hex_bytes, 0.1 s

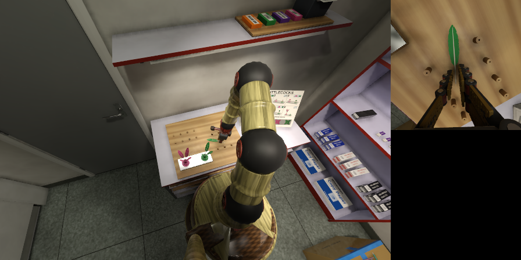R 192 991 515, 1 99 10, 21 -10 97, 12. Camera 1036, 0 85 52, 100 0 0

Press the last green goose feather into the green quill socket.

8DB8087AE84F7FD810C3C
